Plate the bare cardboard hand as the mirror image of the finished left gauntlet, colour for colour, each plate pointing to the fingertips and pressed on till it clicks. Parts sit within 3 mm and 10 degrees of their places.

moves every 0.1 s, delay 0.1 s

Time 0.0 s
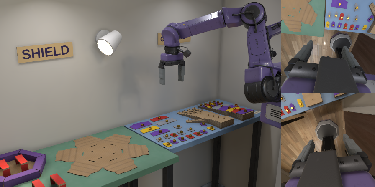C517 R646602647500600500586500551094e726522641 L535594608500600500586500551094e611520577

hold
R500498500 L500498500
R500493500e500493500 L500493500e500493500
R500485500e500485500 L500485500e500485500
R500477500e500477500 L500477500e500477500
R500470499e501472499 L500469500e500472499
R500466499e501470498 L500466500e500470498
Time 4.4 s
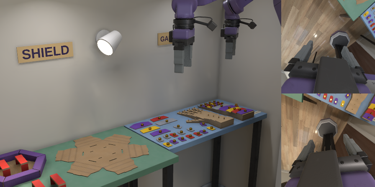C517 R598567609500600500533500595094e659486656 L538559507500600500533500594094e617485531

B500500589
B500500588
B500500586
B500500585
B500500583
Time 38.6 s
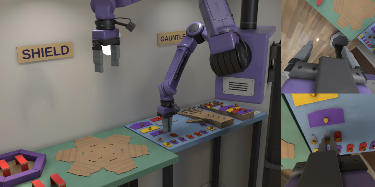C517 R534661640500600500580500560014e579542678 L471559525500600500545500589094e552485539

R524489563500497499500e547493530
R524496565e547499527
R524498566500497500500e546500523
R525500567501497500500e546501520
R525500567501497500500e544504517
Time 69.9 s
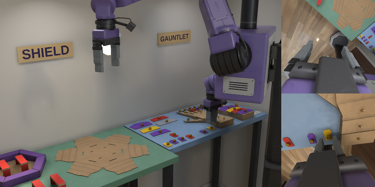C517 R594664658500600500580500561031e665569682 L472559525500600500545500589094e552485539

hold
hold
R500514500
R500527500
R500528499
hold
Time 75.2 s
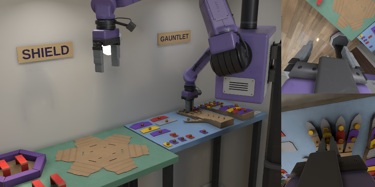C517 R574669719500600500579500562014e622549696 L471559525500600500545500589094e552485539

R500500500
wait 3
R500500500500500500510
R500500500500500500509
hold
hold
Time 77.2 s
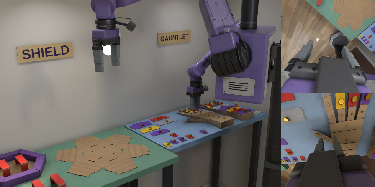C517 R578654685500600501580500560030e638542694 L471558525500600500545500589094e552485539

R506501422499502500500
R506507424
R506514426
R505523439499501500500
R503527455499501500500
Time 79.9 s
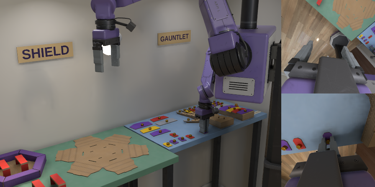C517 R582670647500600500582500558014e611551694 L471559525500600500545500589094e552485539

R495458529500497500500e541468502
R491462545e546470500
R489471556500496499500e541477498
R487483564500496499500e534485498
R486492569500496500500e524492498
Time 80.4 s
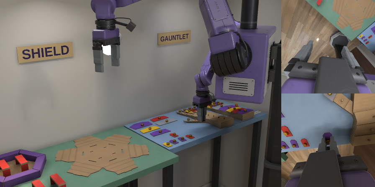C517 R579657661500600500580500561014e627540695 L472559525500600500545500589094e552485539

R485497571500496500500e516496499
R485499571501496500500e506500499
R486499571501496500500e501502500
R486500571501496500500e496505501
R486502570501496500500
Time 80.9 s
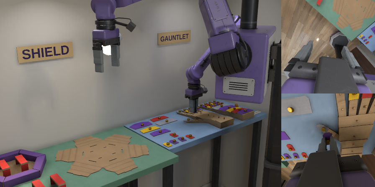C517 R573655688500600500576500565014e630540695 L471559525500600500545500589094e552485539

R486507569500496500500
R488512558500496501500
R490517545500496501500
R494515527501496501500
R496510514
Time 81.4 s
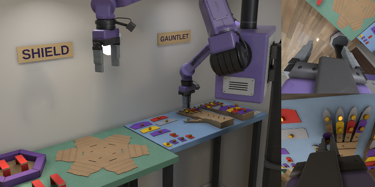C517 R568659711500600499573500568014e623544696 L471559525500600500545500589094e552485539

hold
hold
hold
hold
R500508500
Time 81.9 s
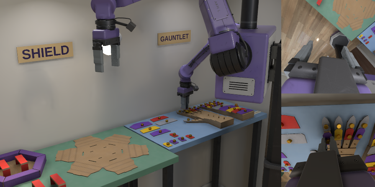C517 R567661713500600500572500570014e621545696 L471559525500600500545500589094e552485539

R500516499
R500520499
R500518499
R500514500
R500511500
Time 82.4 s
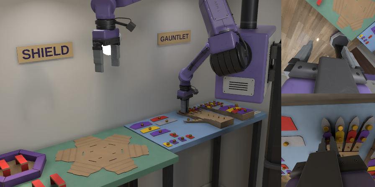C517 R567667713500600500572500570014e617548695 L471559525500600500545500589094e552485539

R500510500
R500510500
R500511500
R501509500
R500505500
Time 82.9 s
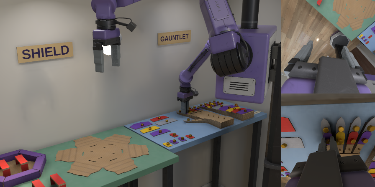C517 R567669713500600501572500570014e616549695 L472559524500600500545500589094e552485539

R500502500
R500501500e504503501
Re504501500
hold
hold
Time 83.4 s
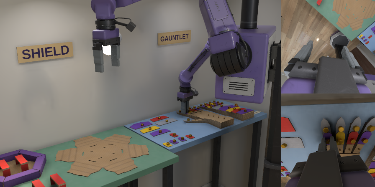C517 R567669713500600500572500570014e617549695 L472559525500600500545500589094e552485539

R500501500
hold
R500500500
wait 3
R500500500500500500510
R500500500500500500509
hold
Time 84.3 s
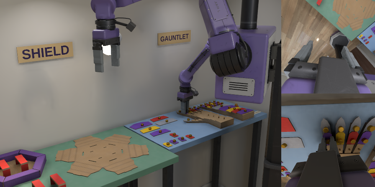C517 R567669713500600500572500570024e617549695 L471559525500600500545500589094e552485539

hold
hold
R500491499
R500479496500500500507
R498469482500501500500
R497466464500502500500e518478499
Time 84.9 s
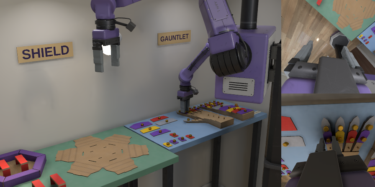C517 R567664712500600500572500570030e620546695 L471559525500600500545500589094e552485539

R496472446500503500500e511478498
R495481436500503500500e502482498
R495490431500503499500e488484497
R494496429499503499500e480487497
R494499428499504500500
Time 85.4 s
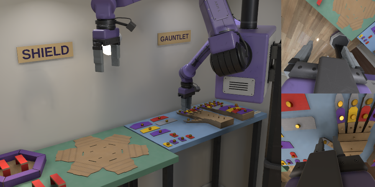C517 R565656689500600501574500567030e620538695 L472559525500600500545500589094e552485539

R494500428499504500500
R494500427499504500500e462493493
R494500427499504500500e459497491
R494500427e457501489
R494501427500503500500e454505487
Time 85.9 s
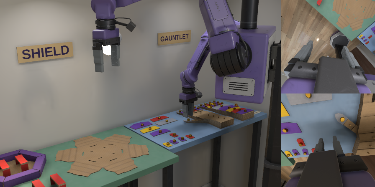C517 R563656661500600500578500563030e605535691 L471559525500600500545500589094e552485539

R495505428500504500500
R495511430
R495517441499504500500
R496521456499504501500
R498518473
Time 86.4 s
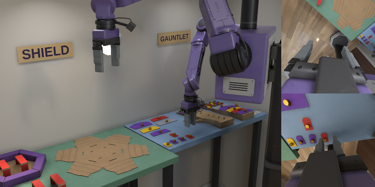C517 R562661636501600501580499560030e586541683 L471559525500600500545500589094e552485539

R499512487
hold
hold
hold
hold
R500514501
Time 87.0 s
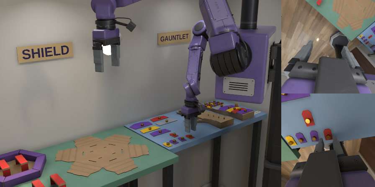C517 R562664633500600500581500558030e584544682 L471559525500600500545500589094e552485539

R500526501
R500527501
R500518500
R500508500
hold
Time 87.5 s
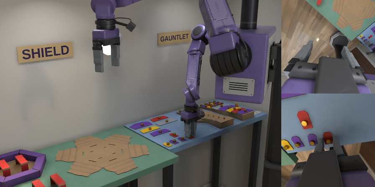C517 R562671633500600500581500558030e582550681 L471559525500600500545500589094e552485539

hold
R500500500500500500480
R500500500
hold
hold
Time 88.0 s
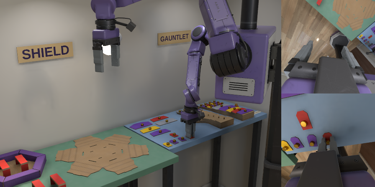C517 R562671633500600500581500558014e582550681 L471559525500600500545500589094e552485539

R500498500
R501488501e505492503
R502475503500499500500e511480507
R504464512500493500500e520468511
R508460523500486499500e528460513
R512464535500481499500e537460515
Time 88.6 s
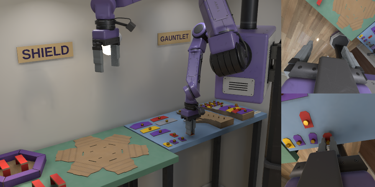C517 R562664635499600500579500561014e586543684 L471559525500600500545500589094e552485539

R515471544500478499500e545466516
R517481550500477500500
R519489553500476500500
R519495555500476500500
R519499556501476499500e543491509
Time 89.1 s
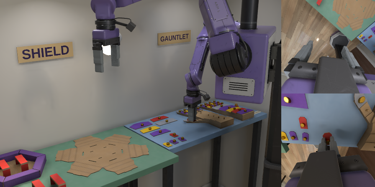C517 R568654652499600500558501582014e604532690 L471559525500600500545500589094e552485539

R519501556501476499500
R519502556501476500500
R519507556501476500500
R518511553500476500500e528506504
R515517543500476499500e517511504
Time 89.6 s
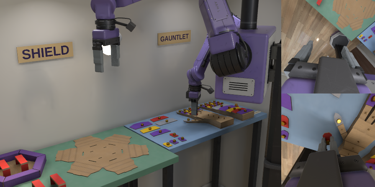C517 R574655674500600500529500596014e619531693 L471559525500600500545500589094e552485539

R510518531500477500500e510514504
R506515518501483500500e503511503
hold
hold
R500501500500498500500
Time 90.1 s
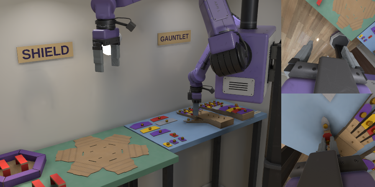C517 R577661684500600500506500600014e621535694 L471559525500600500545500589094e552485539

hold
hold
hold
R499508499
R498516498
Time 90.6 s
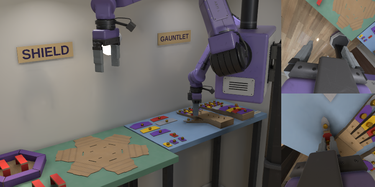C517 R577661684500600500505500600014e621535694 L471559525500600500545500589094e552485539

R498520498
R499518499
R499514500
R500511500
R500510500
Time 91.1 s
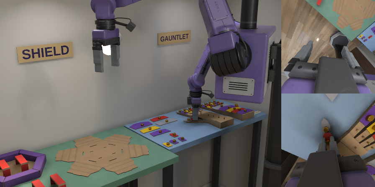C517 R577668684500600500505500600014e616539694 L471559525500600500545500589094e552485539

R500510499
R500510500
R500509500
R500505500
R500502500
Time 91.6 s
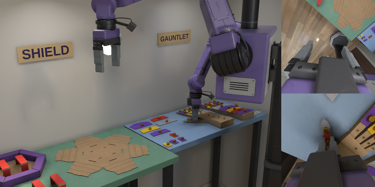C517 R577669684500600501505499600015e615540694 L472559524500600500545500589094e552485539

R500501500e506502501
Re505502501
hold
hold
R500501500
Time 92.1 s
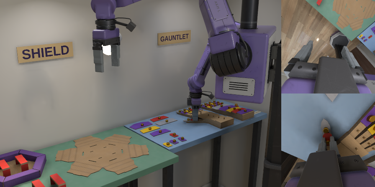C517 R577669684500600500505500600015e616540694 L472559525500600500545500589094e552485539

hold
R500500500
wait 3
R500500500500500500510
R500500500500500500509
hold
hold
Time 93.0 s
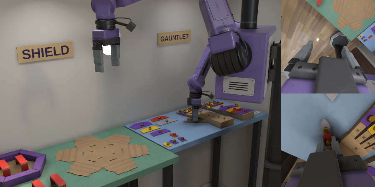C517 R577669684500600500505500600024e616540695 L471559525500600500545500589094e552485539

hold
R499490499
R498478497500500500506
R490466485500505500500
R481461470500511500500e495475494
R470466454500517500500e476479492
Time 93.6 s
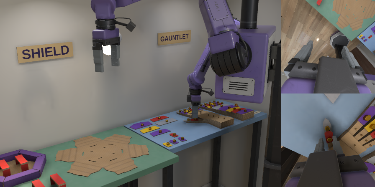C517 R574660680500600500509500600030e618534694 L472558525500600500545500589094e552485539

R463477444500520500500e459487490
R459488438500521500500e444494486
R457495435500520500500e435499481
R456498433500521500500e434503477
R457500432499521500500e436506473
